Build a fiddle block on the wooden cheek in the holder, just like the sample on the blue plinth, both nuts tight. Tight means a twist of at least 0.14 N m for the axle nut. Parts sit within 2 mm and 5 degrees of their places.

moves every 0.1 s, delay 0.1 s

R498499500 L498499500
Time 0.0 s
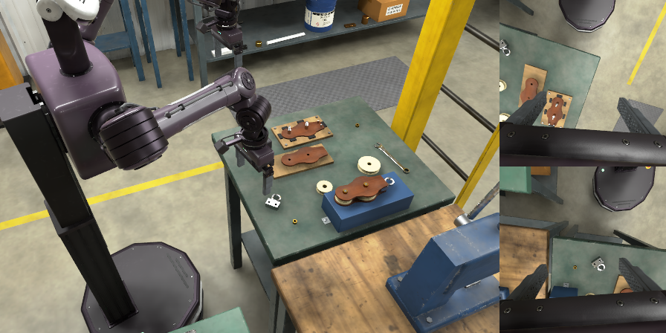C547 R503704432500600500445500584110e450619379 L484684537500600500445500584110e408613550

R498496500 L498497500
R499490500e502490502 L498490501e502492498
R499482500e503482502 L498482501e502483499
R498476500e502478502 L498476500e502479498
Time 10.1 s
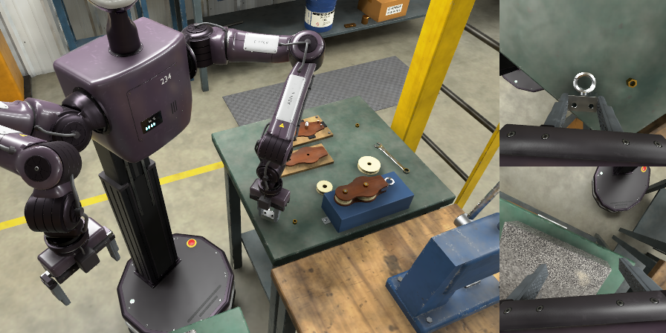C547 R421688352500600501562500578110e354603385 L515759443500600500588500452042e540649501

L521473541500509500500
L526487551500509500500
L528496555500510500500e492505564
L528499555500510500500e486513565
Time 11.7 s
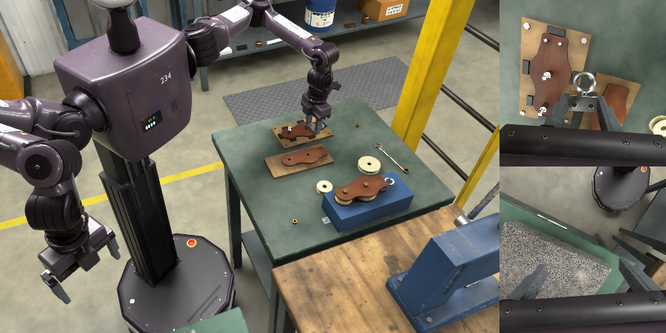C547 R421688352500600500562500578110e354603385 L559747533499600499547500412042e505657577

L519503538500507499500
L515506529500506499500
L508509518501504499500
L503510508501502500500
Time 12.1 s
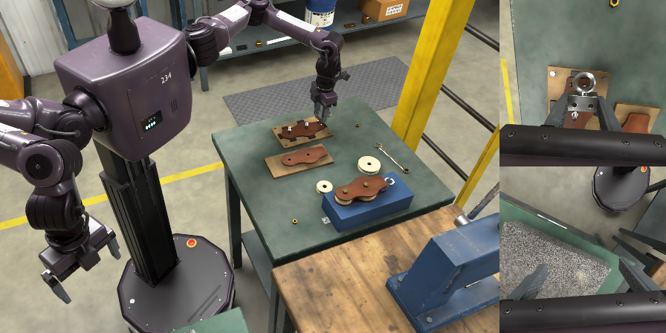C547 R421688352500600500562500578110e354603385 L568750550500600499537499407042e504656577

L500506502
hold
L499498500500500499500
hold
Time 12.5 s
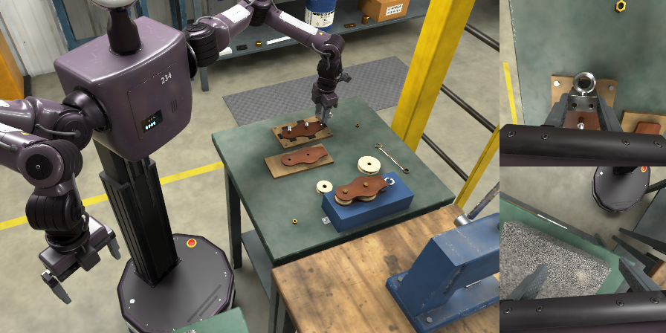C547 R421688352500600500562500578110e354603385 L569753552499600500535500406042e506656576

L498499499
L498502499
L498505498500501500500
L498505498
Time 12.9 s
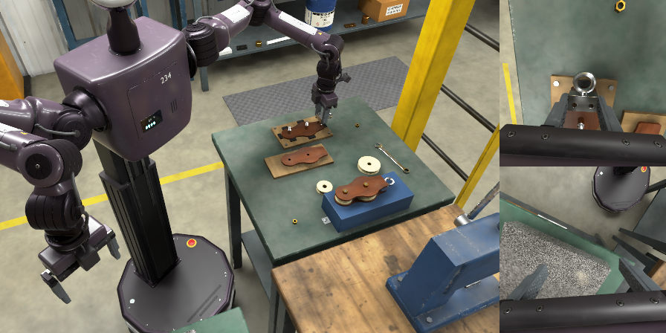C547 R421688352500600500562500578110e354603385 L569754552500600500535500406042e505656576

L499504499
L499503500
L498502500
L498503500
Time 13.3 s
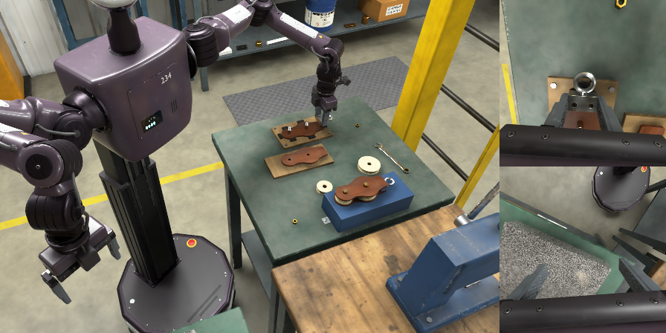C547 R421688352500600500562500578110e354603385 L569756552500600500534500406042e507655576

L498504500
L499505500
L499505500
L499504500
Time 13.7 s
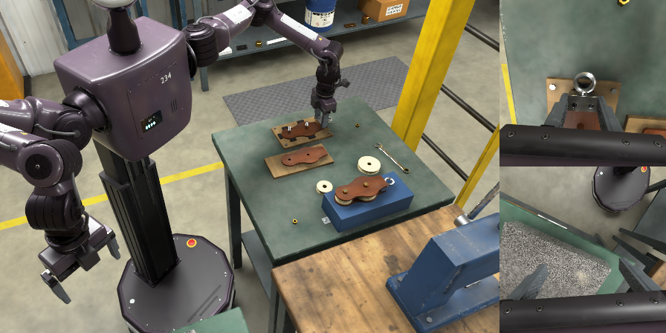C547 R421688352500600500562500578110e354603385 L569759552500600500534500406042e507655575

L499502500
hold
hold
hold
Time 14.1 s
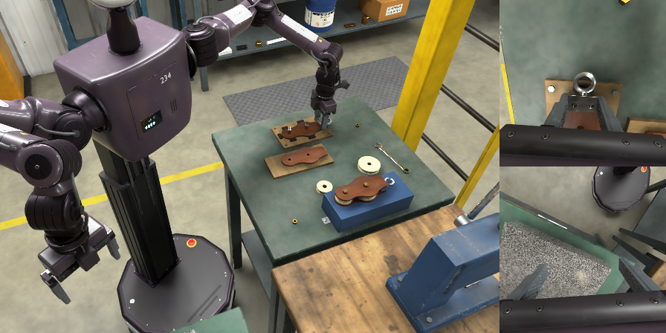C547 R421688352500600500562500578110e354603385 L569760552500600500534500406042e508655575

L499501500500500500514
hold
hold
L499500500
hold
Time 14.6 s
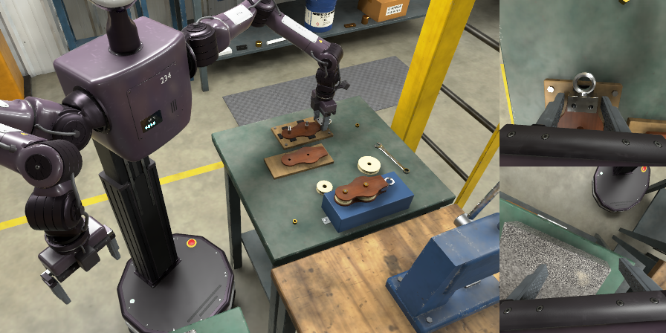C547 R421688352500600500562500578110e354603385 L569760552500600500534500406056e508655574

hold
hold
hold
hold
L498499499
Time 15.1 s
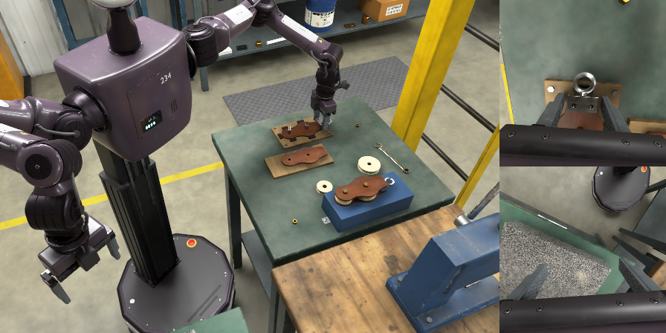C547 R421688352500600500562500578110e354603385 L569760552500600500534500406056e508655575

hold
hold
hold
L498487500500500500516
L498475497500502500500
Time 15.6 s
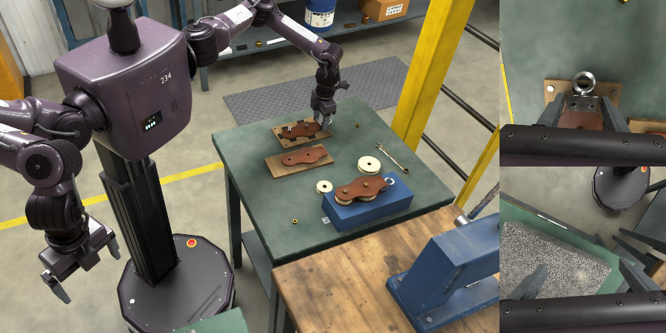C547 R421688352500600500562500578110e354603385 L569760552500600500534500406056e508655575

L497470485500508500500
L496472470500515500500
L495481456500518500500
L494491448500519500500
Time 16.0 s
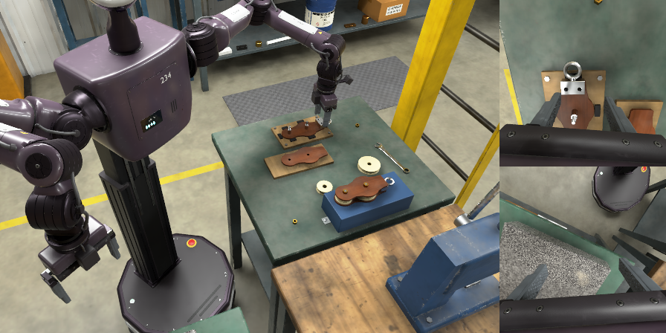C547 R421688352500600500562500578110e354603385 L568749545500600500522500403072e506655576

L494497445500520500500
L494499445500521500500
L493499445500520500500
L492499445500520500500
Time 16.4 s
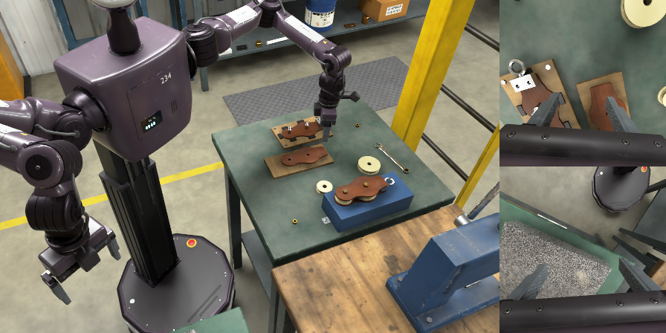C547 R421688352500600500562500578110e355603385 L567747521500600500491500400072e516653568

L493499445500520500500e527494467
Re502498499 L493499445499520500500e527492463
L494499447499519500500
L494500452500517500500
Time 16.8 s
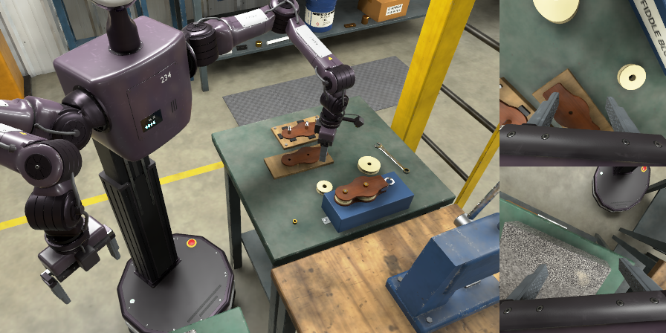C547 R421688352500600500562500578110e354602385 L565747496500600500461500408072e528651554

L495502459500515500500
L496505467499513500500
L497509479499510500500
L498510488500507500500
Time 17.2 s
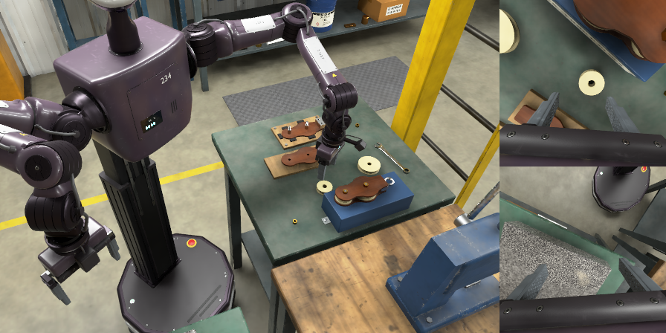C547 R421688352500600500562500578110e354603385 L563748477500600500441500419072e535650540

L499506495
hold
L499499501
hold
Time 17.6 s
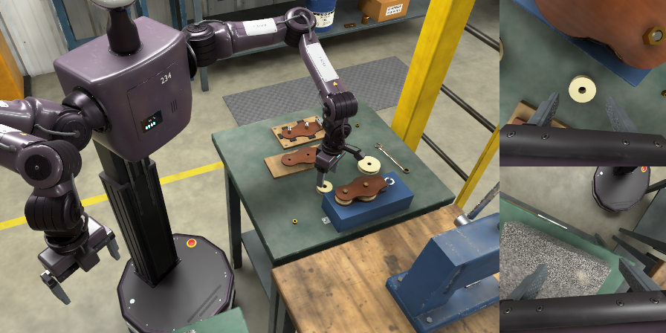C547 R421688352500600500562500578110e354603386 L563751474499600500436500423072e537651536

hold
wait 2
L500500501
hold
hold
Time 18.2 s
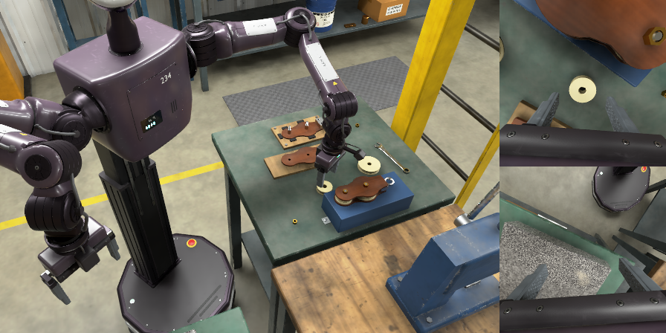C547 R421688352500600500562500578110e354603385 L563751474500600500436500423072e537651536

L499499501
hold
L499504501
L498513501
L498521501
L499523500
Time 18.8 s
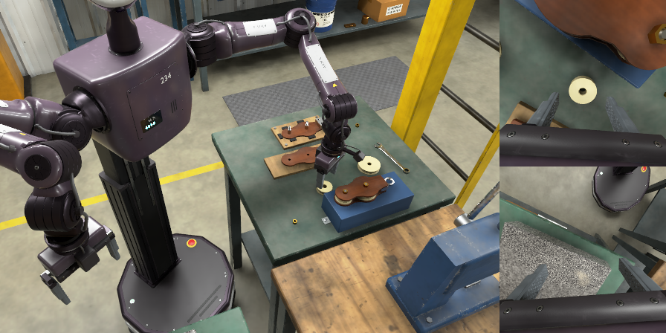C547 R421688352500600500562500578110e354603385 L563754474500600500436500423072e537652535

L499520500
L499516501e502503492
L499510501
hold
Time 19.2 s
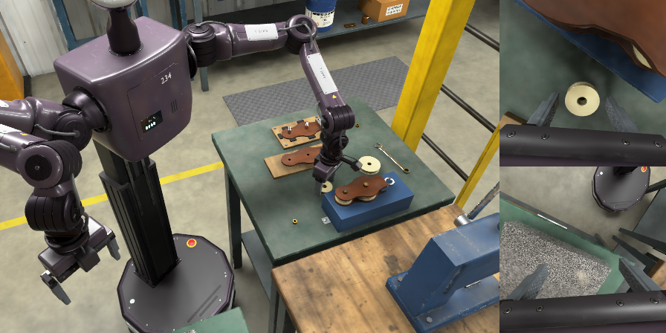C547 R421688352500600500562500578110e354603386 L563764474499600500436500423072e538655532

hold
hold
L499500501500500499460
L499500501500500499460
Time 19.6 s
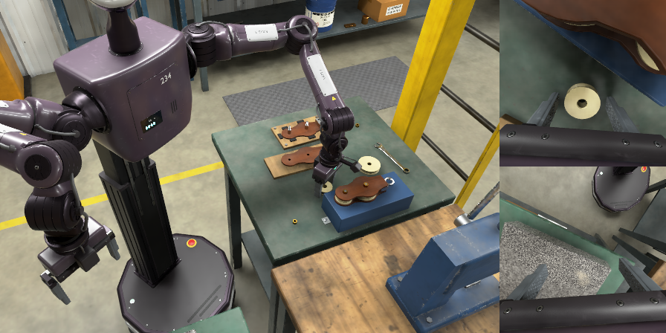C547 R421688352500600500562500578110e354603386 L563764474500600500436500423072e538655532

L499499501500500500460
L499499500499500500460
L500499500499500500460
L499499501500500500490
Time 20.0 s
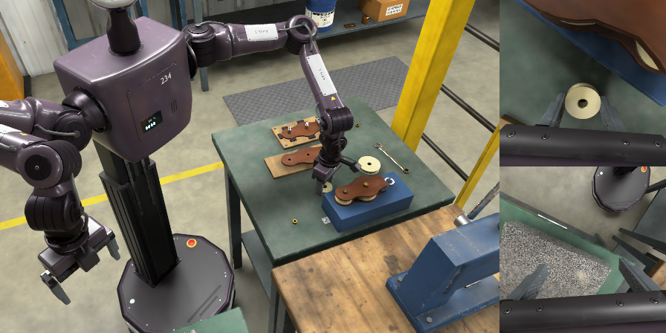C547 R421688352500600500562500578110e354603386 L563764474500600500436500423050e538655532

L499493501500500500490
L499482501500500500490
L498470505500498500500
L495462512500494500500
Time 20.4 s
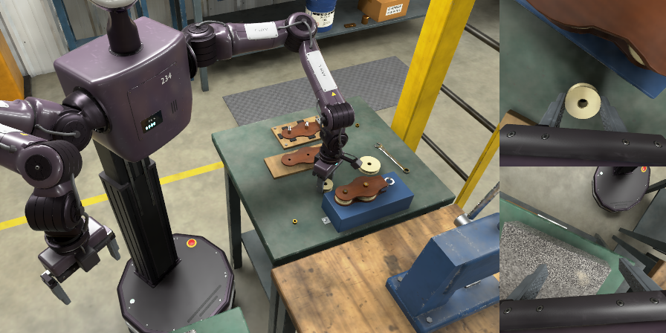C547 R421688352500600500562500578110e354603386 L562759474500600500436500423050e537654534

L491464525500491500500
L486474540501490500500
L483485549500490501500
L482494552500490501500
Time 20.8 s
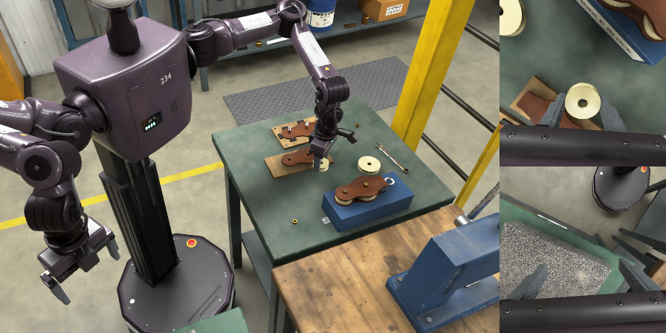C547 R421688352500600500562500578110e354603386 L558746487501600500447500415050e532650548

L482499553501490500500
L481500553500490500500
L481500553500490500500
L481500552500490500500
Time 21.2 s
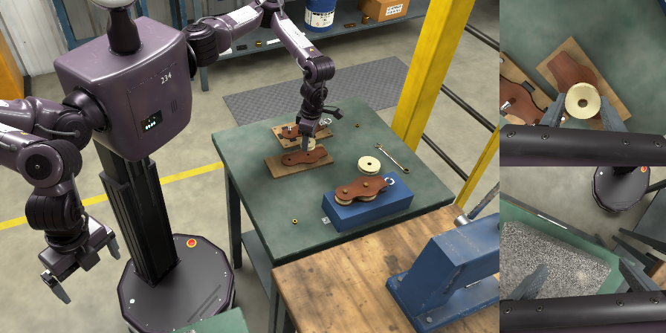C547 R421688352500600500562500578110e354603385 L549745511500600499461500408050e516653569

L481500549500490501500
L483501545501491501500e463495522
Re501499500 L486502539501492500500e470485515
L489502533500494500500e475483510
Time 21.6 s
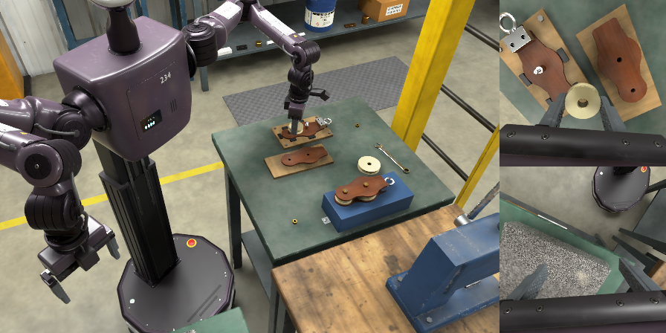C547 R421688352500600500562500578110e355603385 L541745531500600500475500403050e496654581

L492504524500495500500e482489507
L495507514
L497507507
L498503503500499500500
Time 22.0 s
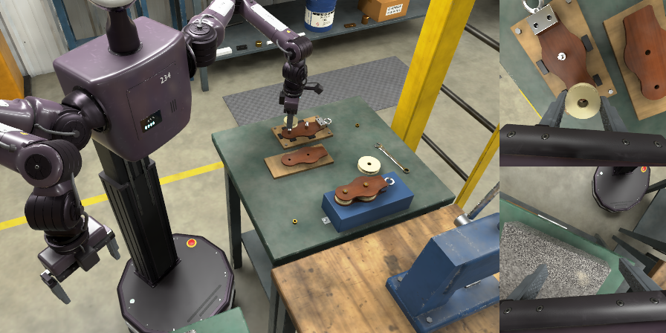C547 R421688352500600500562500578110e355602385 L538748540500600500481500402050e488649584

hold
hold
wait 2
L499500499
hold
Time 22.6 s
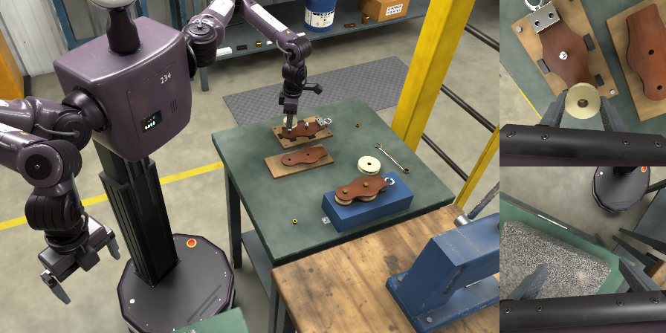C547 R421688352500600500562500578110e355602385 L538748541500600500481500402050e488649585

hold
hold
L498502500
L497506501
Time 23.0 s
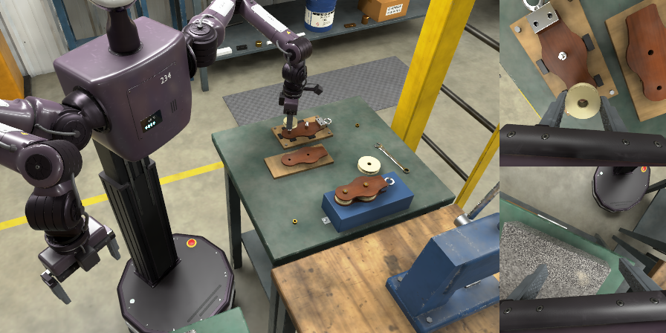C547 R421688352500600500562500578110e355602385 L538749540500600500481500402050e488649584

L498508501
L499508500
L499507500
L499507500
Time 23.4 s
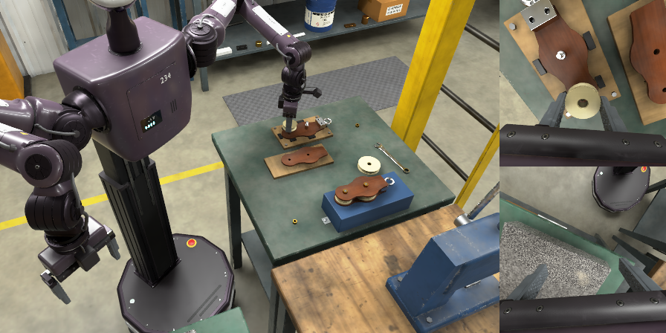C547 R421688352500600500562500578110e355602385 L538753540500600500481500402050e489649584

L498506500
L499505500
L499506501
L499508501
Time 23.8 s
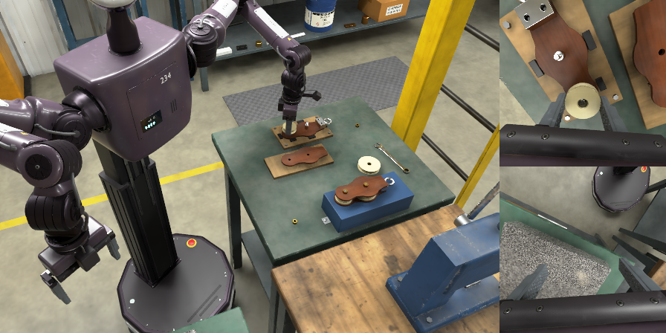C547 R421688352500600500562500578110e355602385 L538755540500600500481500402050e491649584

L499508500
L499507500
L499505500
L498503500
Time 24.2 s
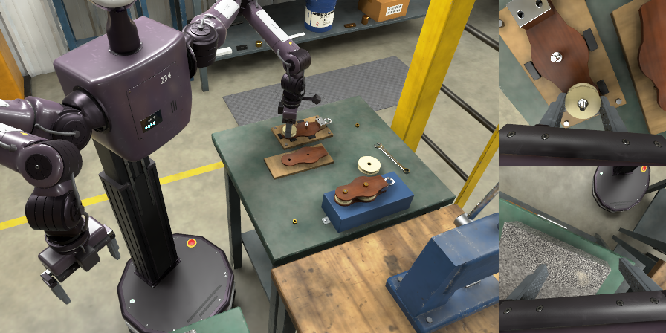C547 R421688352500600500562500578110e355602385 L538759540500600500481500402050e492649583

L499501500
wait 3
L499500500500500500516
hold
hold
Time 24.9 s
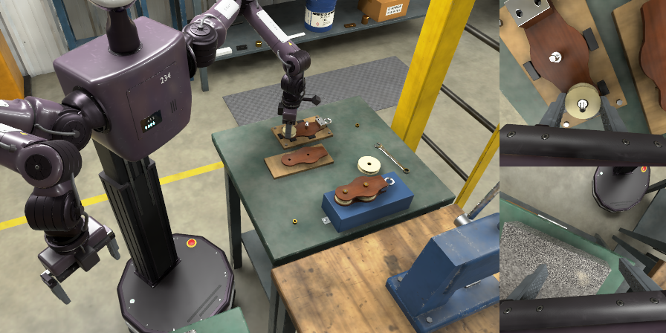C547 R421688352500600500562500578110e355602385 L538760540500600500481500402050e493649583

hold
hold
hold
hold
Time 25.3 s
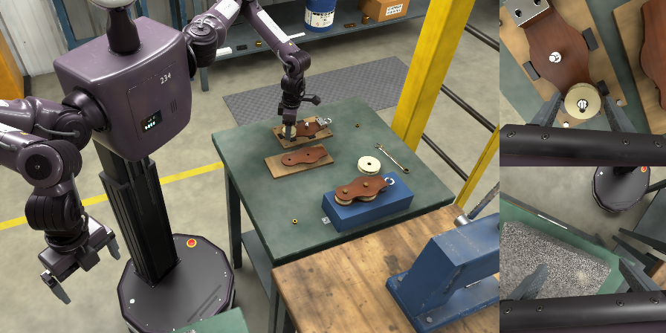C547 R421688352500600500562500578110e355602385 L538760540500600500481500402066e493649583

hold
L499488500500500499530
L501476499e488501505
L511471492500500500500
L525473483
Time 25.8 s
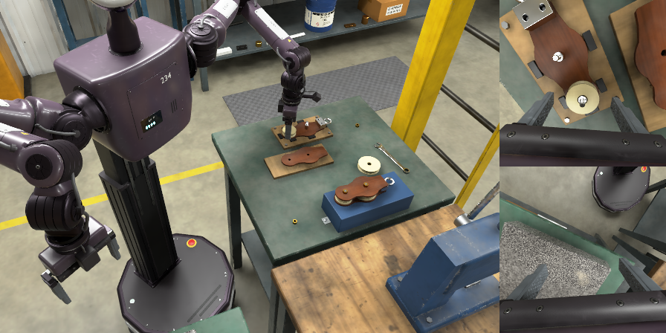C547 R421688352500600500562500578110e355602385 L538755540501600500481500402095e490649584

L538483476
L545492472
L547497470
L546499470
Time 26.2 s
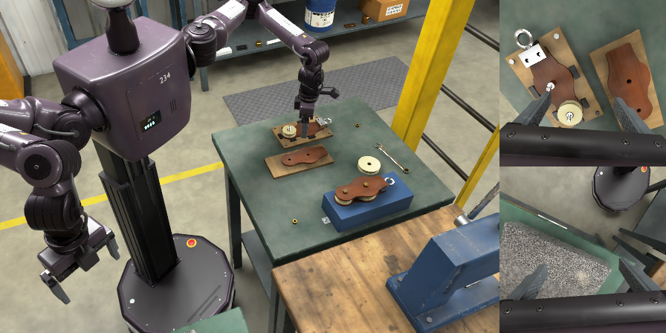C547 R421688352500600500562500578110e355602385 L554747531500600500481500402096e504651577

L545499470
L545498470
L546498470
L546499470e532503453
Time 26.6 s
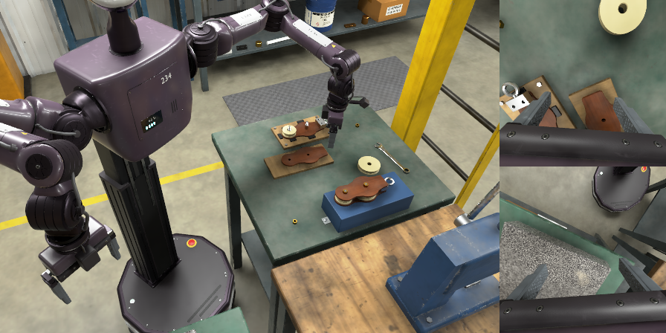C547 R421688352500600500562500578110e354602386 L575747518500600500481500402096e522655562

L544500472e528501450
L541499474
L534502478
L527505483
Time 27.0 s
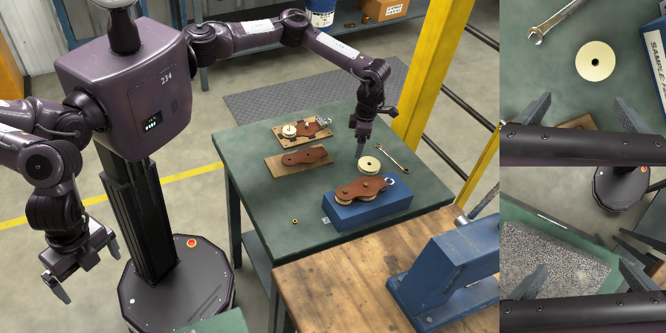C547 R421688352500600500562500578110e354602386 L596747505500600500481500402096e535656541

L518508489
L511509494
L504506498
L500502500
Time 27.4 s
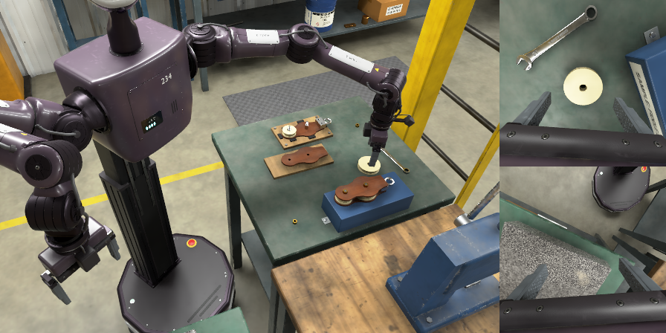C547 R421688352500600500562500578110e354603386 L605751500500600500481500402096e539659525

hold
hold
hold
hold
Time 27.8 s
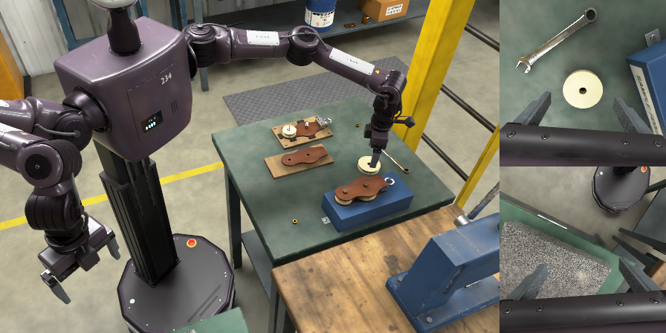C547 R421688352500600500562500578110e354603386 L606751500500600500481500402096e539660524

L498508500
L497518500
L497522500
L498522501
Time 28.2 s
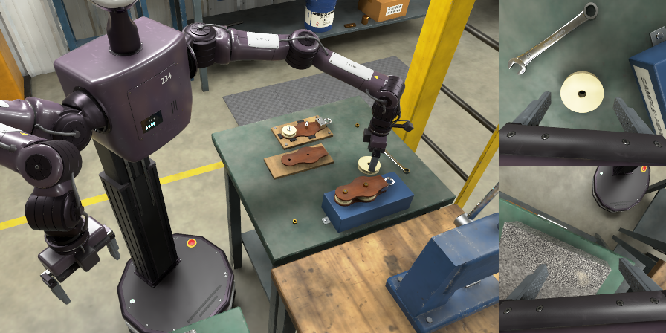C547 R421688352500600500562500578110e354603386 L605757499500600500481500402096e539662523

L498518501
L498512501
L498506500
hold
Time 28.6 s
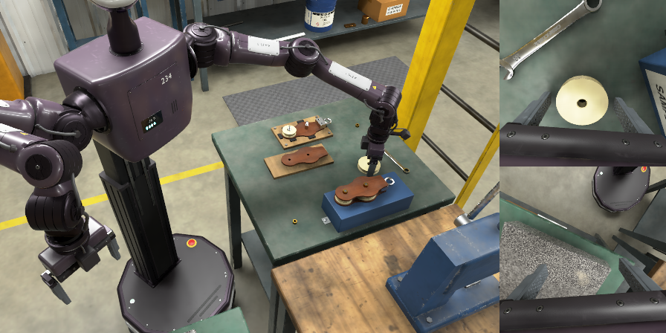C547 R421688352500600500562500578110e354603386 L605764499500600500481500402096e539666519

hold
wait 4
L498498501
hold
hold
